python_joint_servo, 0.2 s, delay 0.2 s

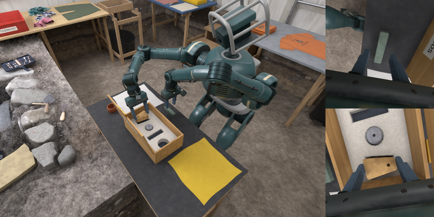R joints 91 46 -88 93 105 -78 -43, 501 -162 90, 1 34 -94, 100 -2 0, 67. L joints 125 -17 -115 93 -52 58 0, 307 -142 67, 0 -1 -100, 100 -1 0, 44. Torso joints 267. Base. Camera 837 462 837, -43 -56 -71, -79 62 0
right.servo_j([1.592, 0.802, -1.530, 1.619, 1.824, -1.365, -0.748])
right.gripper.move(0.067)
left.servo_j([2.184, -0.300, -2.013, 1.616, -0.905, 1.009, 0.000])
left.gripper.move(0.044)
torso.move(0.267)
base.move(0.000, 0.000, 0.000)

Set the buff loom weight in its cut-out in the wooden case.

right.servo_j([1.552, 0.801, -1.548, 1.622, 1.798, -1.321, -0.764])
right.gripper.move(0.057)
